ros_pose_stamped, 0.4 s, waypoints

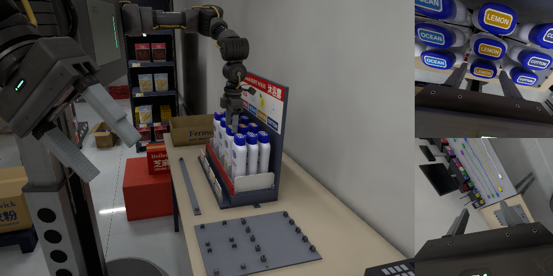R 312 -563 474, 63 -14 -77, -75 16 -64, 70. L 517 145 251, -4 -1 -100, 22 -98 0, 72. Base. Camera 430 -843 607, -1 93 -38, 100 0 -1
right_pose: {position: {x: 0.3121, y: -0.5631, z: 0.4745}, orientation: {x: -0.589, y: 0.732, z: -0.266, w: 0.213}}
right_gripper: {position: 0.0702}
left_pose: {position: {x: 0.5167, y: 0.1449, z: 0.2509}, orientation: {x: 0.994, y: 0.111, z: -0.019, w: 0.001}}
left_gripper: {position: 0.0721}
base: {forward: 0.0000, left: 0.0000, turn_left: 0.000}

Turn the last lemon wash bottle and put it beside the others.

right_pose: {position: {x: 0.3117, y: -0.5628, z: 0.4747}, orientation: {x: -0.590, y: 0.732, z: -0.267, w: 0.212}}
right_gripper: {position: 0.0709}
left_pose: {position: {x: 0.5010, y: 0.1480, z: 0.3153}, orientation: {x: 0.990, y: 0.110, z: 0.087, w: -0.013}}
left_gripper: {position: 0.0901}
base: {forward: 0.0005, left: 0.0000, turn_left: 0.000}
